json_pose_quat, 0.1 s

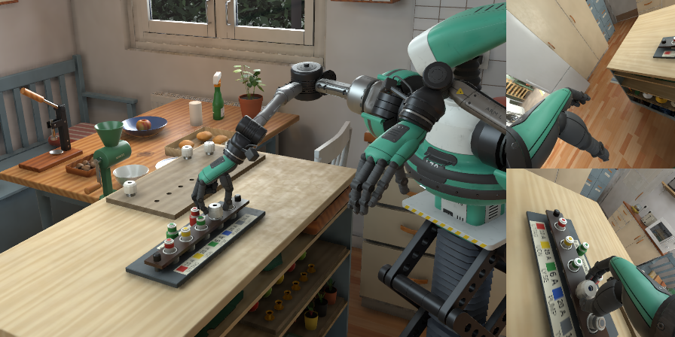R 501 -369 73, -1 0 -100, 94 -33 -1, 37, tips 15 20 125, 24 72 126, 6 73 126, -10 40 66, -22 39 59. L 443 171 298, 0 0 -100, -100 0 0, 96, tips 15 12 123, 21 -106 124, 4 -106 125, -13 -107 122, -28 -104 102. Base. Camera 1123 884 747, -47 -80 -38, -86 52 -2
{"right": {"position": [0.501, -0.369, 0.073], "rotation": [0.001, -0.817, -0.577, 0.004], "gripper": 0.037, "thumb": [0.015, 0.020, 0.125], "index": [0.024, 0.072, 0.126], "middle": [0.006, 0.073, 0.126], "ring": [-0.010, 0.040, 0.066], "little": [-0.022, 0.039, 0.059]}, "left": {"position": [0.443, 0.171, 0.298], "rotation": [0.000, 0.707, -0.707, 0.000], "gripper": 0.096, "thumb": [0.015, 0.012, 0.123], "index": [0.021, -0.106, 0.124], "middle": [0.004, -0.106, 0.125], "ring": [-0.013, -0.107, 0.122], "little": [-0.028, -0.104, 0.102]}, "base": [0.000, 0.000, 0.000]}

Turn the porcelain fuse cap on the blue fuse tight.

{"right": {"position": [0.501, -0.369, 0.071], "rotation": [0.001, -0.824, -0.566, 0.004], "gripper": 0.019, "thumb": [0.015, 0.026, 0.125], "index": [0.024, 0.066, 0.126], "middle": [0.006, 0.067, 0.126], "little": [-0.021, 0.039, 0.059]}}
